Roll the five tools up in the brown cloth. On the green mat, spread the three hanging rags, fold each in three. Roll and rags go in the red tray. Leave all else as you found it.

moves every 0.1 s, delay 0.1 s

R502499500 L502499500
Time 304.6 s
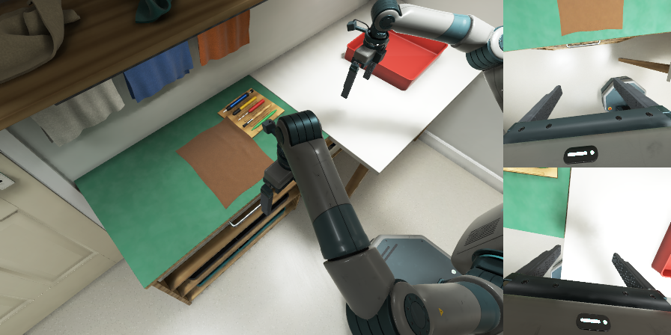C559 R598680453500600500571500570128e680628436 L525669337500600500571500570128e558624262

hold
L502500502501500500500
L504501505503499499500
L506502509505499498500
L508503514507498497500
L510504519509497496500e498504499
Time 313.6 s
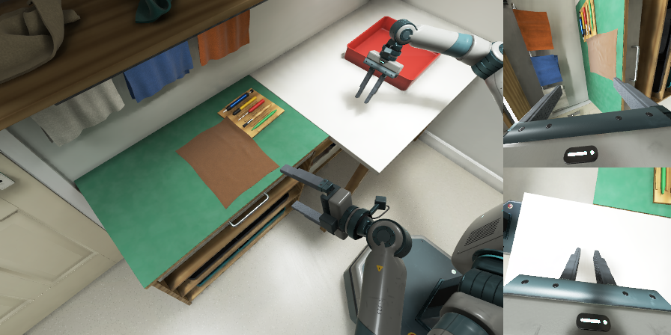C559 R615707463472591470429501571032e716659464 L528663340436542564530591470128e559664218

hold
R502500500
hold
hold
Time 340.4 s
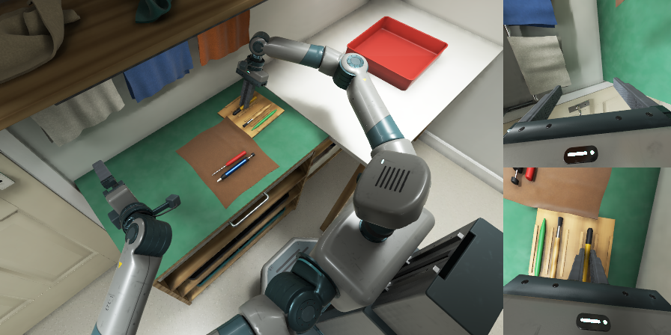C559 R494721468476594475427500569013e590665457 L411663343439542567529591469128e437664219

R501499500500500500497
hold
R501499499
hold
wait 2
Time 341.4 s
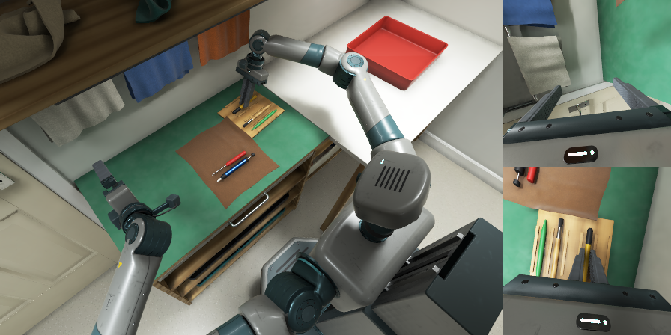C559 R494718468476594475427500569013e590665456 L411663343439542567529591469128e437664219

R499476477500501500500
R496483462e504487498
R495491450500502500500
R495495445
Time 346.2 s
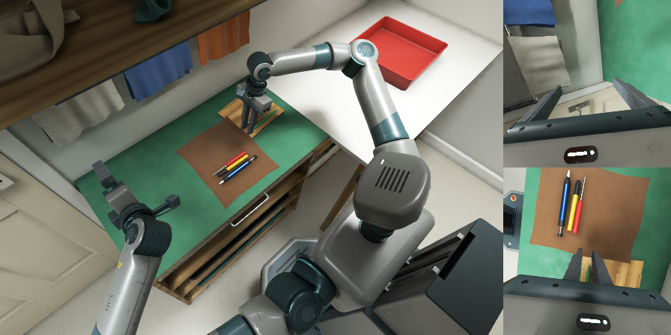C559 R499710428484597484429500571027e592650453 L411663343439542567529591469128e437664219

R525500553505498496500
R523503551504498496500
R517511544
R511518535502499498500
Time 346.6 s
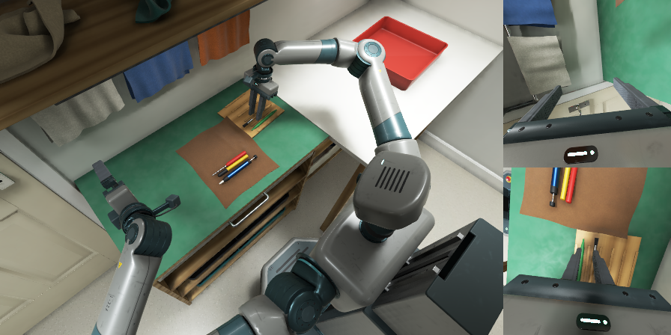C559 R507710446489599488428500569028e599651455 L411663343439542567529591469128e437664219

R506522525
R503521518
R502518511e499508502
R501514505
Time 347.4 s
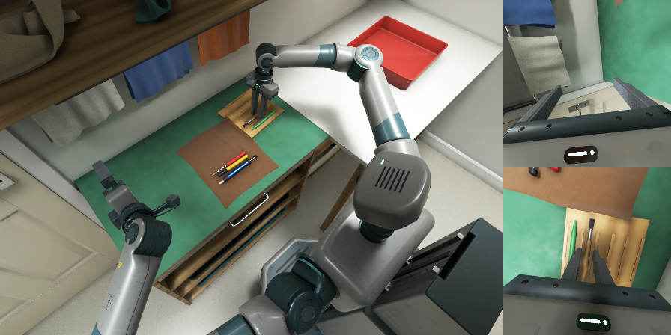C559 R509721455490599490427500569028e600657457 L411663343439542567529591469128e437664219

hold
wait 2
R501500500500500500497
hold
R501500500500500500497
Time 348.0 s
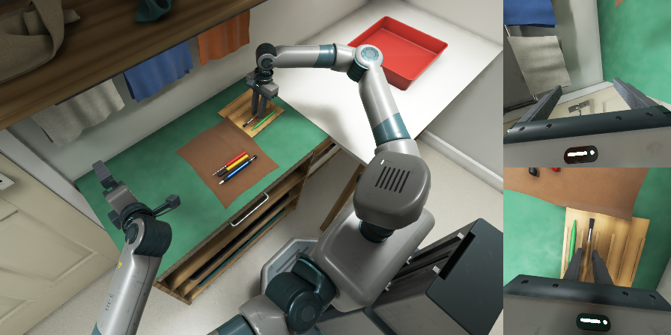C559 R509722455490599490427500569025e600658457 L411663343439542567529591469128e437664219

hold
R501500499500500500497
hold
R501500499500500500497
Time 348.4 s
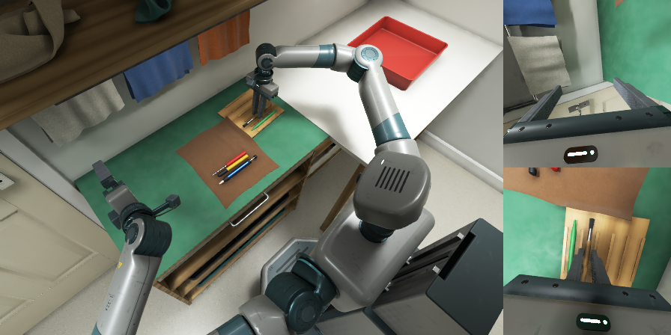C559 R509722455490599490427500569019e600658457 L411663343439542567529591469128e437664219

hold
R501500500500500500497
hold
R501500500500500501497
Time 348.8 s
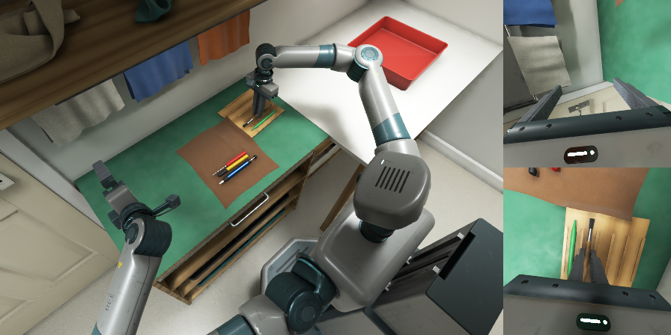C559 R509722455491599490427500569013e600657457 L411663343439542567529591469128e437664219

hold
R501500500500500500497
hold
hold
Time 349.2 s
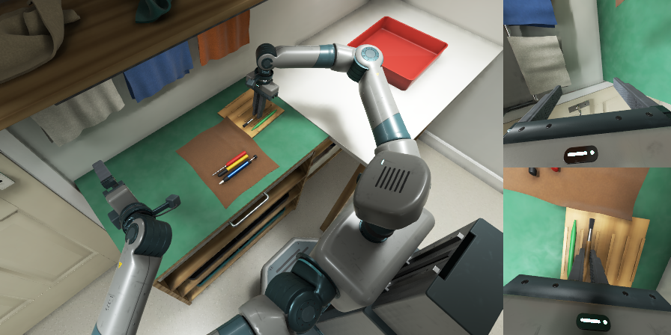C559 R509722455490599490427500569013e600658457 L411663343439542567529591469128e437664219

hold
R501494500500500501497
R501487499
R500477497
R499471492
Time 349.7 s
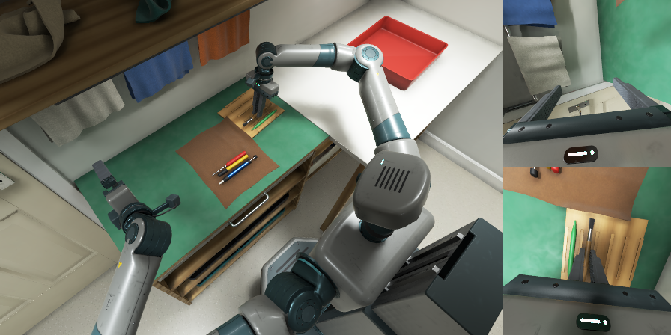C559 R508719455490599490427500569013e600657457 L411663343439542567529591469128e437664219

R494474478500501500500e490484494
R489482462e485484493
R485490451500502500500
R484494447500502500500
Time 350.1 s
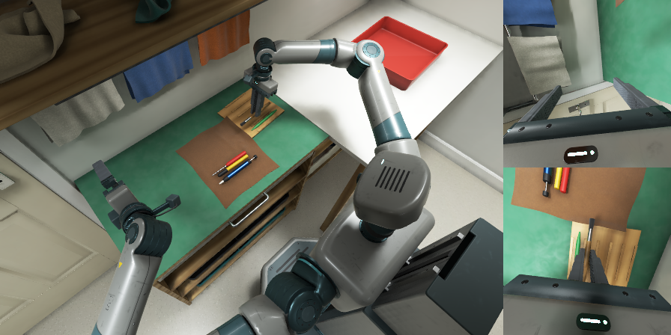C559 R506712447490599490428500569013e598652455 L411663343439542567529591469128e437664219

R483496445499502500500
R484497445499502500500e475489490
R483497445499502500500
R483496445499502500500
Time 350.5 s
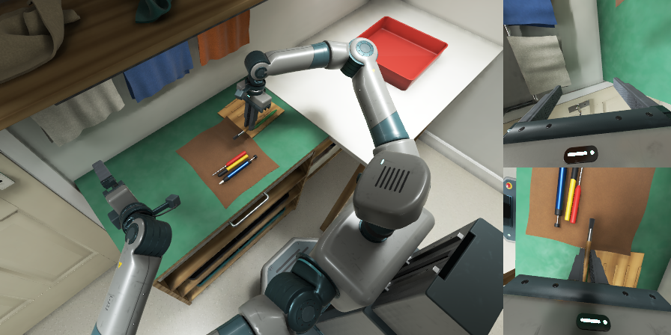C559 R500711428490599490430500571013e591648452 L411663343439542567529591469128e437664219

R484497446499502500500
R484497446500502500500
R484498446500502501500e468489483
R484500447500502501500e468490482
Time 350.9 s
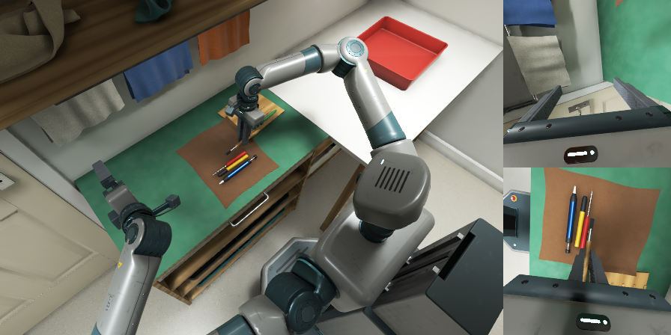C559 R493710409490599491432500573013e581645448 L411663343439542567529591469128e437664219

R487506456e473495485
R490512468
R493517478
R495519485499500500500
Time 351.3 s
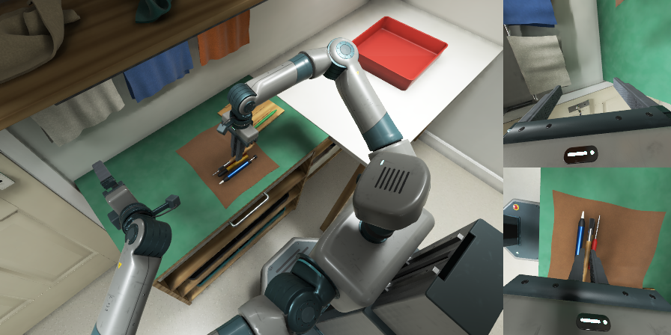C559 R489712395489599491433499574013e571642442 L411664342439542567529591469128e437664219

R498516490
R500512495
R501508498
R501505499
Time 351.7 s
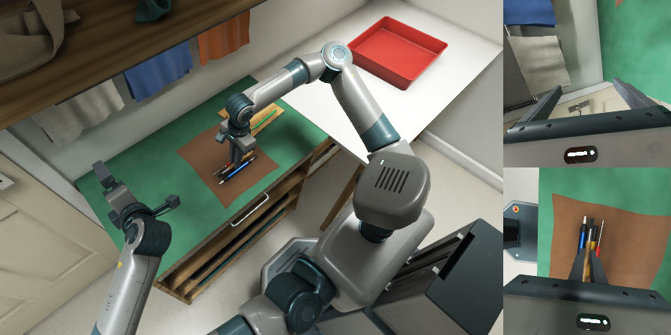C559 R487718392490599490433500574013e568645442 L411663343439542567529591469128e437664219

R501502500
hold
hold
hold
R501499500500500500507
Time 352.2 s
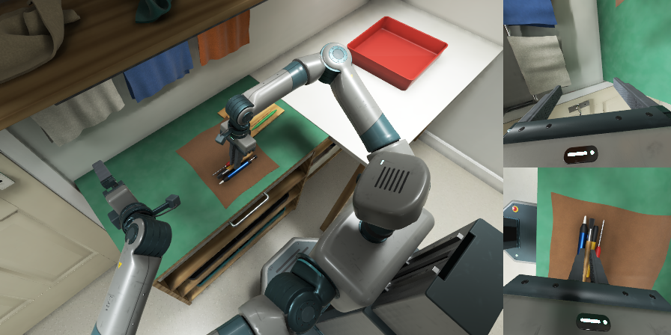C559 R487719392489599490433500574013e567646442 L411663343439542567529591469128e437664219

hold
hold
hold
hold
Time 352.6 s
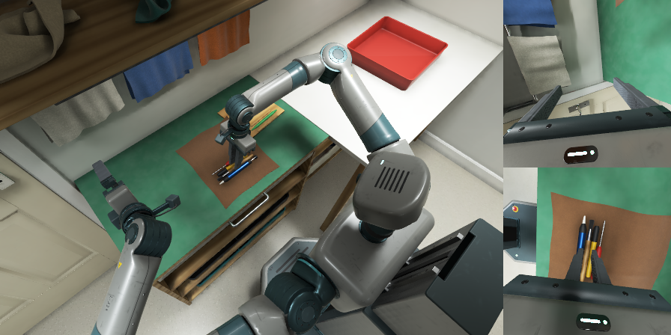C559 R487719392490599490433500574020e567646442 L411663343439542567529591469128e437664219

hold
hold
hold
R502495500
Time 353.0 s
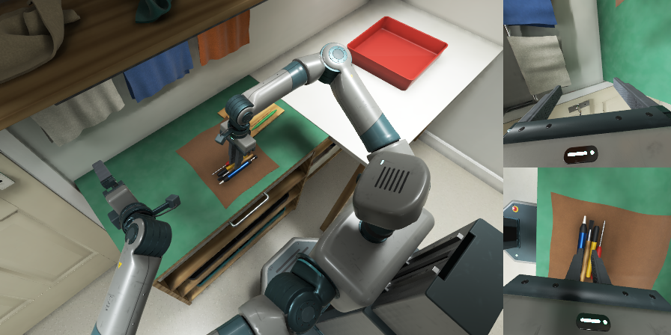C559 R487719392490599490433500574020e567646442 L411663343439542567529591469128e437664219

R502489500
R502481501
R504477504e506488498
R511479516e516491505
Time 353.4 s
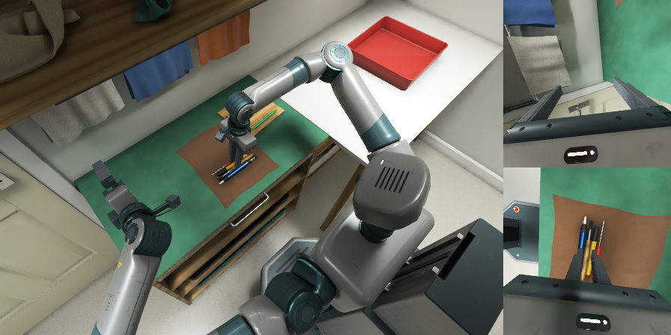C559 R488715392489599490433500574020e568644441 L411663343439542567529591469128e437664219

R518484530500499500503e526497512
R524490542500498501500e534504518
R527495547500497500500e537507519
R528497549
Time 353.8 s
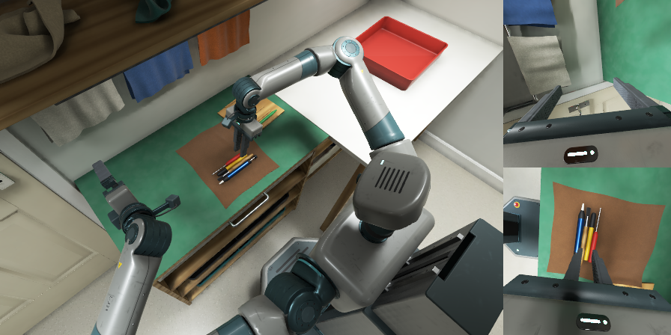C559 R493710402489599490432500573023e576642445 L411663343439542567529591469128e437664219

R528498549500498500500
R529498550500498500500
R529498550501498500504
R529498550501498500500e534508511
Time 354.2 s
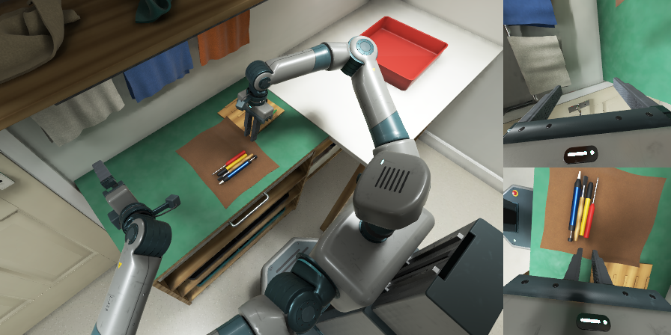C559 R503710419489599489430500571025e589646451 L411663343439542567529591469128e437664219

R528499549501498500500e532508509
R527501549500498500500e530509508
R525505547500498500500
R518512540
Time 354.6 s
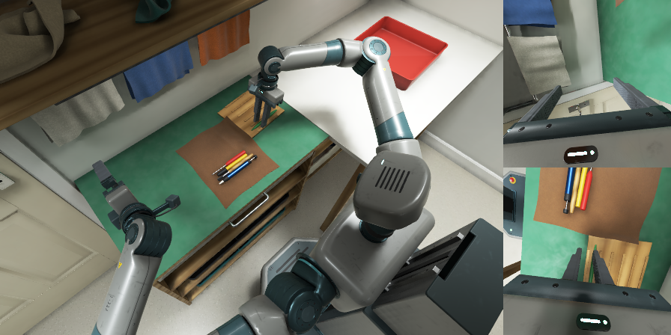C559 R512710437489599489428500569027e602649455 L411663342439542567529591469128e437664219

R512518532
R506521523
R503521517
R501518510
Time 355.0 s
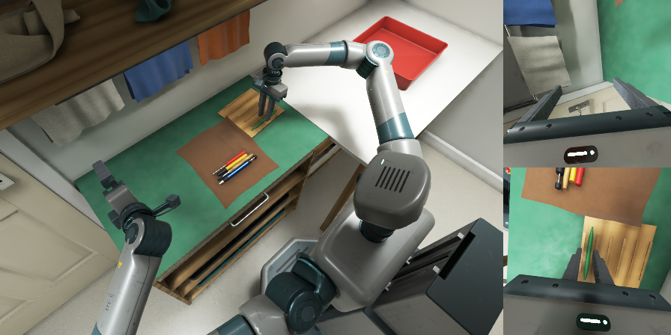C559 R515716447490599489427500569027e607654457 L411663343439542567529591469128e437664219

R501514505
R501510501
R501506500
R501503500
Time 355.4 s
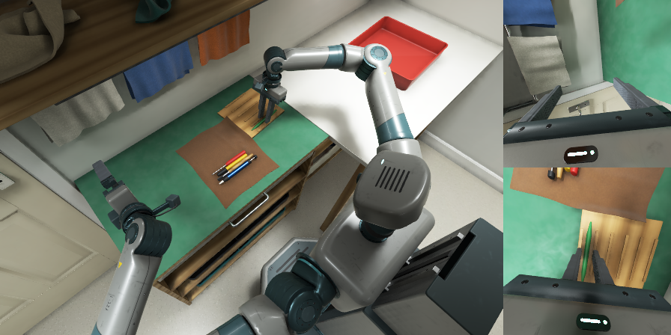C559 R515721449490599489427500569027e607657458 L411663343439542567529591469128e437664219

hold
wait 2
R501500500500500500497
hold
R501500500500500500497
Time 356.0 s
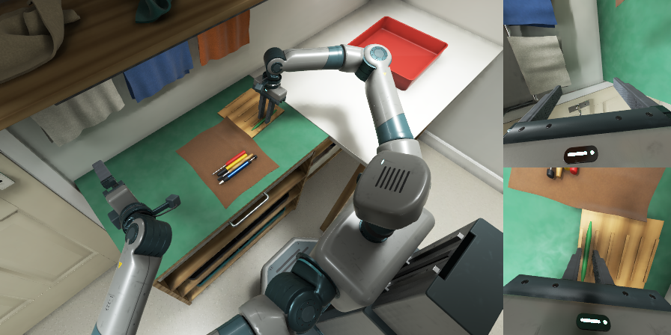C559 R515722449490599490427500569026e607658458 L411663343439542567529591469128e437664219

R501500499500500500497
R501500499500500500497
R501500499500500500497
R501500499500500500497
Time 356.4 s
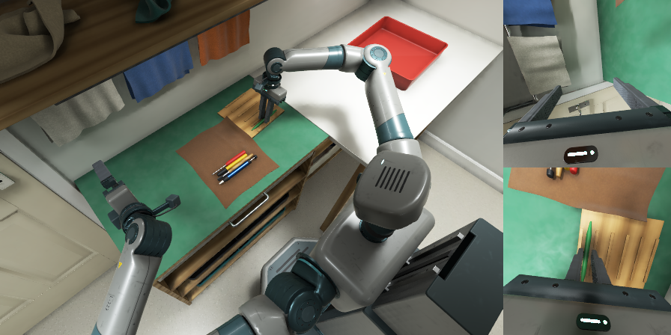C559 R515722449490599490428500569020e607658458 L411663343439542567529591469128e437664219

R501499500500500500497
R501499500500500500497
R501499500500500500497
R501499500500500500497
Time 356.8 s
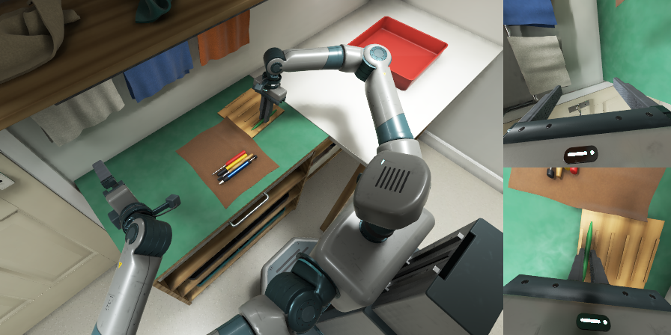C559 R515722449490599490428500569014e607658458 L411663343439542567529591469128e437664219

R501499500500500500497
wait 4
R501494499
R501487499e499492498
R500477498e498488497
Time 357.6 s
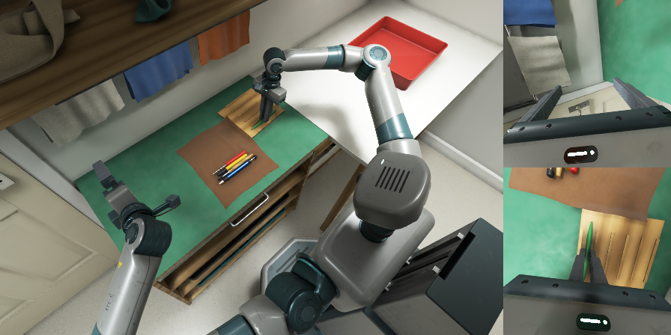C559 R516721449490599490428500569012e607658458 L411663343439542567529591469128e437664219

R498472494e495483495
R491476481
R483483467500501500500
R477490456500502500500
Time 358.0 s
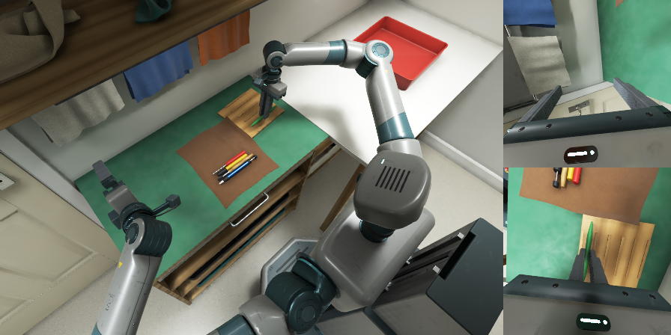C559 R514713447490599490428500569012e606653457 L411663343439542567529591469128e437664219

R475494452
R475496451500502500500e468489490
R476497451500502500500e467489489
R476498450e466490488
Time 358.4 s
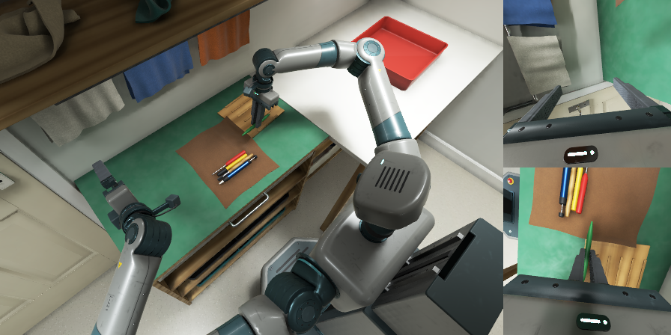C559 R506711432490599490429500570012e596649454 L411663343439542567529591469128e437664219

R475498450500502501500e464492487
R475498451500502501500e463491485
R475498451500502501500e463491483
R476499452499502500500e462492481
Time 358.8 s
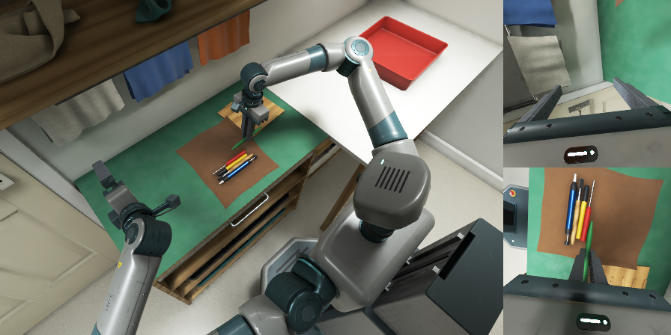C559 R497710415490599491431499572012e584645449 L411663343439542567529591469128e437664219

R477502453499502500500
R482507462
R488513472
R493517481
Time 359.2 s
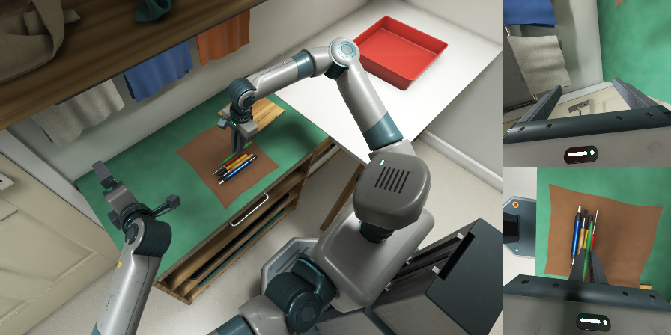C559 R489711399490599491432500574012e572642443 L411664342439542567529591469128e437664219

R496518487
R498515491
R500511495
R501507498
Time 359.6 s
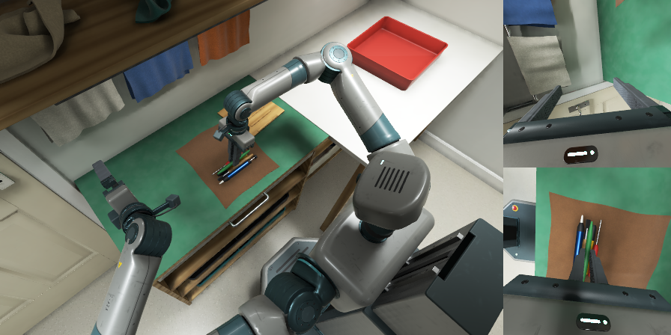C559 R486717393490599491433500574012e567645441 L411663343439542567529591469128e437664219

R501505500
hold
hold
hold
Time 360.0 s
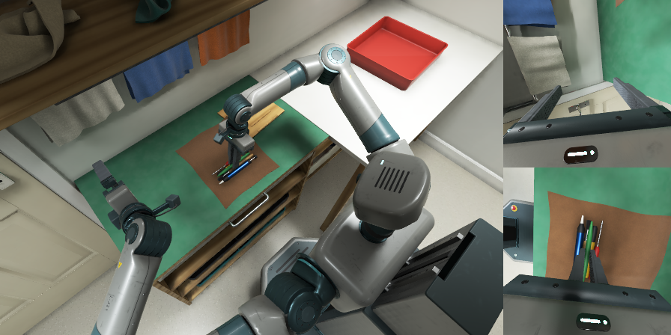C559 R486720393490599491433500574012e566647442 L411663343439542567529591469128e437664219

hold
R501499500500500500508
hold
hold
hold
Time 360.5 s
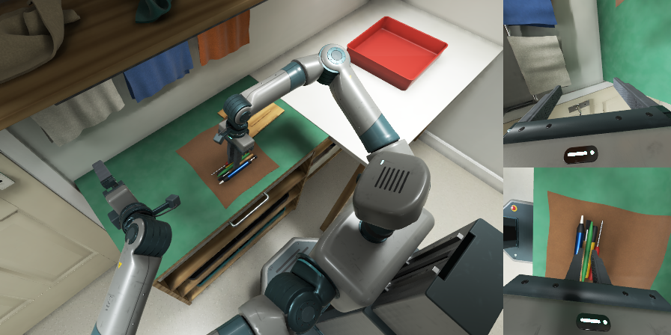C559 R486720393490599490433500574020e566647442 L411663343439542567529591469128e437664219

hold
hold
hold
hold
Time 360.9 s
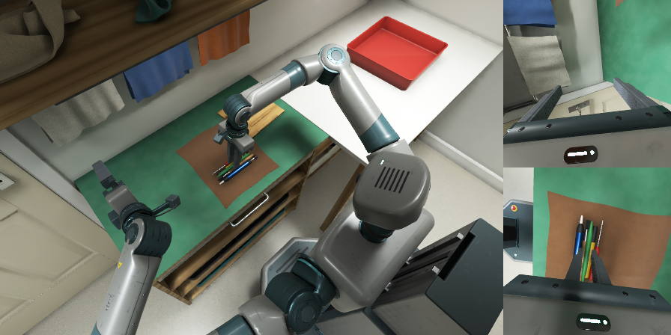C559 R486720393490599491433500574020e566647442 L411663343439542567529591469128e437664219

hold
R502493500 L507502502497500498493
R502486499e501491497 L514507504494500495480
R504479500 L524513508491500491500
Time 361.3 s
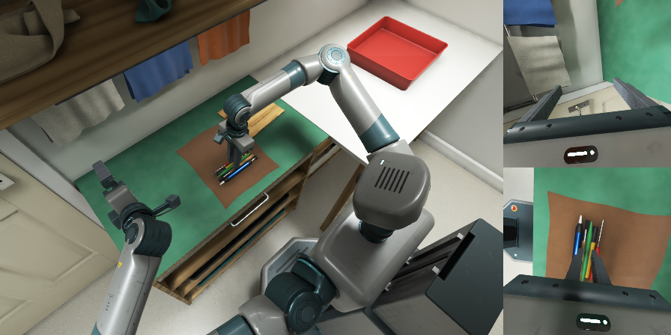C559 R486719393490599490432500574020e566646442 L411664343439543567529590468124e437663220

R507476500 L531518510488500488490
R512481499501500500500 L539524512486501486500
R516488499501500499503 L545528513484501486490
R519494499502500499500 L548531513484501485500e494467540
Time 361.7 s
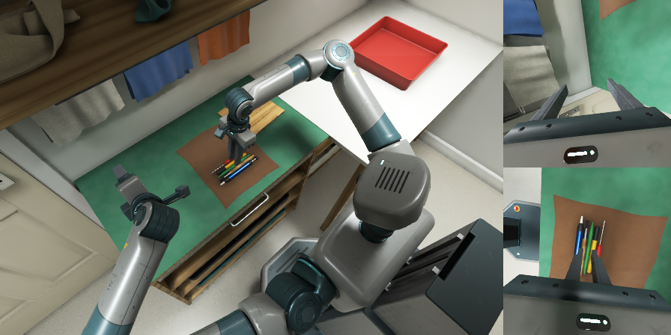C559 R488713393490599491433500574020e569642441 L421670346446558561540581457098e435656228

R522498499502500498500 L549532513484500485490
R523500499 L549531512484500485500
R523500498501500498503 L550531512484500485489
R523500499501500498500 L550531512484501485500
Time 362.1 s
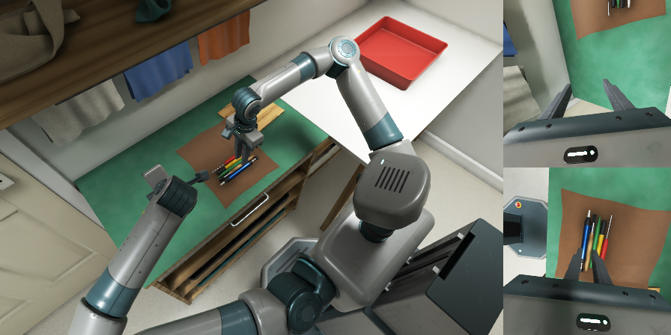C559 R494711392491599493433499574023e572640442 L437681350458577548552564444078e433645242

R523500499502500498500 L550531512485501485490e499479550
R523500498 L550530512485501485500
R523500498502500498504e511494502 L550530512485501485490
R523500498e512494502 L550530512485500485500
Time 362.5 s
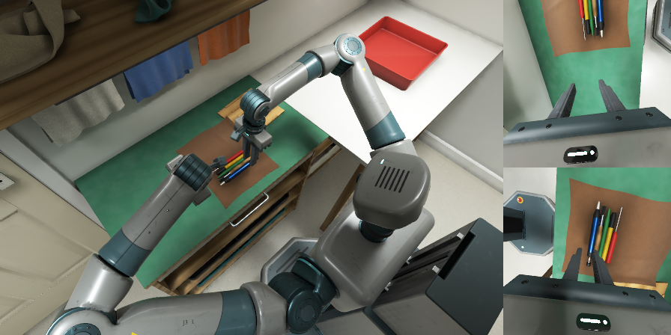C559 R502712392493600495432499574026e576639443 L453692355473591533561542433057e432637258

R523500499501500498500 L550529512485500485489
R523501499501500498500 L550529512485500485500
R522502499502501498500 L549529512485501486496
R519506498 L543529511488501488500e502506550
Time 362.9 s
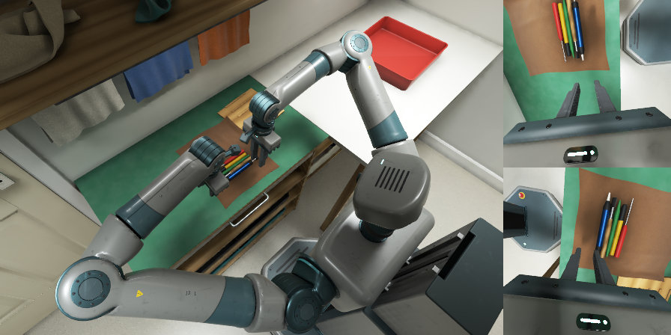C559 R509712392495600497433499574030e581636444 L470703359490598515567518428036e432634277

R515510498501500499503 L535530510491501491500e502509542
R511516497 L525531508e501511532
R507520497 L517531507498500497500e499514525
R504519498 L511526506e498512517
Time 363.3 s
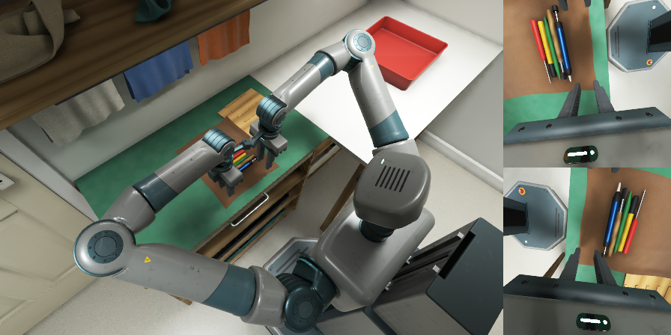C559 R515715391496600498433499574033e583637445 L483713363501600503567501426032e433636293

R503516498 L507520505
L504512502
R502504499
L501501500
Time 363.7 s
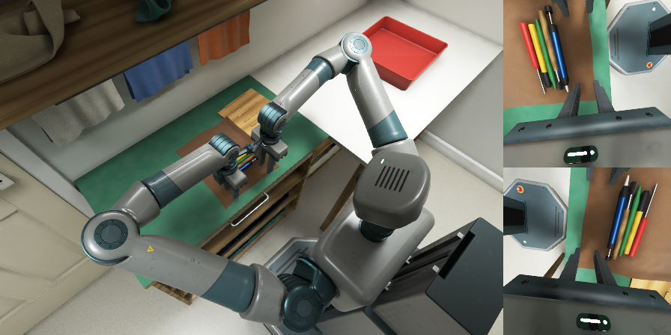C559 R516721391497600498433499574033e582640446 L486721365503600502567500426032e433639297

L501499500
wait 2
R500502500 L501502500
R500504500500500499500 L500504500
R500507500 L500507500
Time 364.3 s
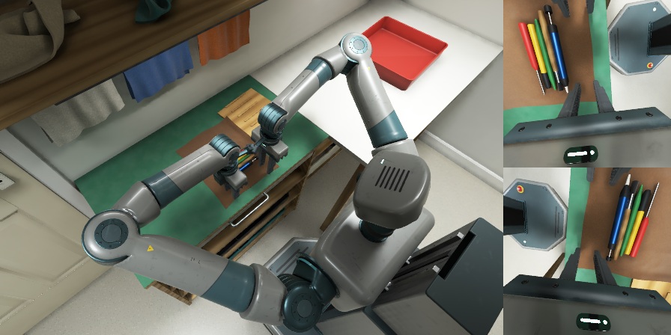C559 R516722391497600498433499574033e582640446 L486722365503600503567500426032e433640298

R500507500 L500507500
hold
hold
hold
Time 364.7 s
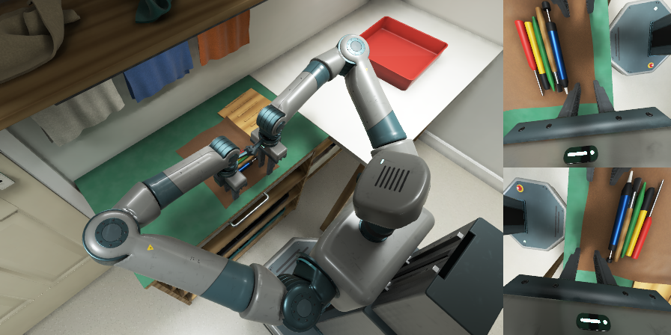C559 R516724391498600498433500574033e580642446 L486724365503600502567500426032e432641298

R500500500500500500497
hold
hold
hold
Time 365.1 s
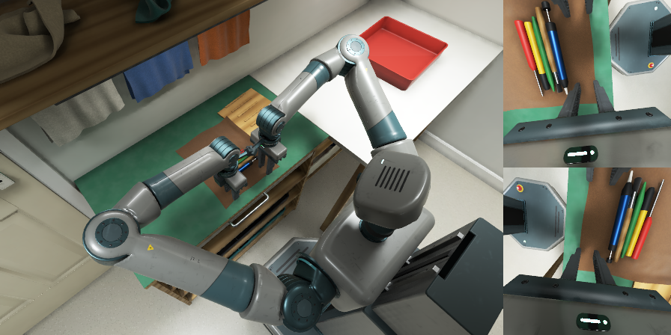C559 R516724391498600498433500574030e580642446 L486724365503600502567500426032e432641298

hold
hold
hold
L500500500
hold
L500500499
hold
hold
hold
L500501500
R501501499
R501502500 L500502500
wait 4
R500502500500500500496 L500501500500500501494
R499502501 L499501501
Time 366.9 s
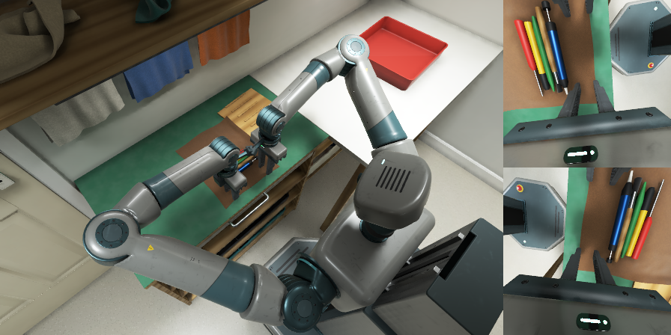C559 R516725391498600498433500574030e580642447 L486724365503600502567500426032e432642298

R499502502500500500494 L498502501500500500490
R498502502 L498502502
R498502503500500501495 L497502503500500500495
R497502503 L497501504
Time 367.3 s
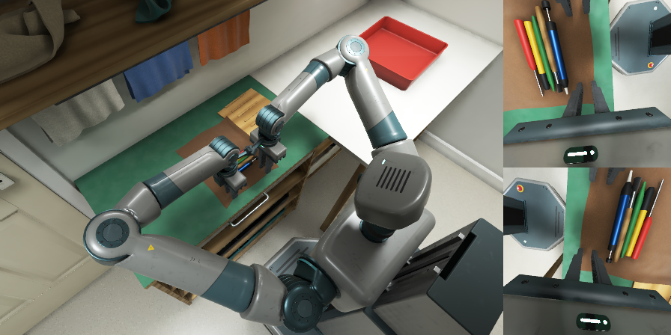C559 R515725391498600497433501574021e580642447 L485724365503600502567499426021e432642298

R498502503500500501494 L497502504500500501494
R498502503 L497502503
R498502503501500500497 L497502503501500501497
R497502503 L497501503
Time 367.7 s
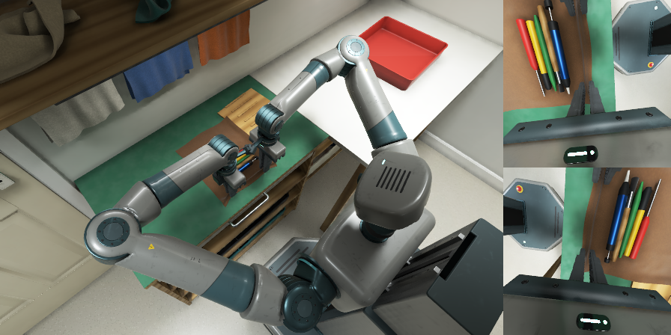C559 R515725392498600497433501574011e580643447 L485724366503600501567499426011e432642299

R497502503500500500495 L497502503501500500495
R497503504 L497502503
L497501503
R499502503
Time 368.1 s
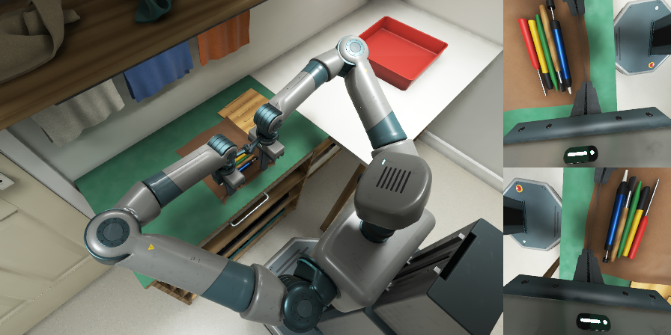C559 R514725393498600497433501574002e580643447 L484724367503600502567499426002e432642299

R499502502 L498502502
hold
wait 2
R499500502 L499499502
R498497503501499501500 L498496503
